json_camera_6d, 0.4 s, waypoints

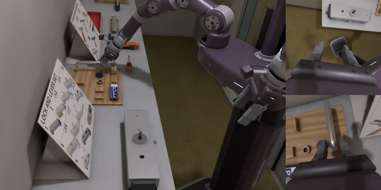R -237 -169 1680, -65 66 39, -8 -57 82, 40. L 280 48 861, -41 67 62, 4 -66 75, 60. Base. Camera 879, 8 -82 -56
{"right": {"position": [-0.237, -0.169, 1.680], "rotation": [-0.758, -0.499, -0.420, -0.082, -0.566, 0.821], "gripper": 0.040}, "left": {"position": [0.280, 0.048, 0.861], "rotation": [-0.912, -0.331, -0.244, 0.041, -0.664, 0.747], "gripper": 0.060}, "base": [0.000, 0.000, 0.000]}

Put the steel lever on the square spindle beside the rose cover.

{"right": {"position": [-0.237, -0.168, 1.680], "rotation": [-0.757, -0.500, -0.420, -0.081, -0.566, 0.820], "gripper": 0.000}, "left": {"position": [0.280, 0.048, 0.861], "rotation": [-0.912, -0.331, -0.244, 0.041, -0.664, 0.747], "gripper": 0.060}, "base": [0.000, 0.000, 0.000]}
